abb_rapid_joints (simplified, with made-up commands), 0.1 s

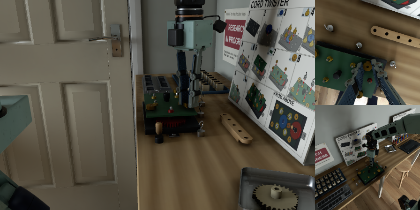R joints 1 26 8 98 -4 56 -23, 525 48 68, 0 0 -100, 52 -85 0, 22. Torso joints 283. Base. Camera 401 -610 261, 7 95 -30, 100 -8 -2
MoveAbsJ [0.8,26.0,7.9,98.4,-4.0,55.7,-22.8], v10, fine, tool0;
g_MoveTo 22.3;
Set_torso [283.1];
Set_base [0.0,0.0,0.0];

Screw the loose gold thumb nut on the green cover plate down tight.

MoveAbsJ [-3.7,25.9,2.0,98.2,-0.7,56.0,2.5], v300, fine, tool0;
g_MoveTo 14.4;
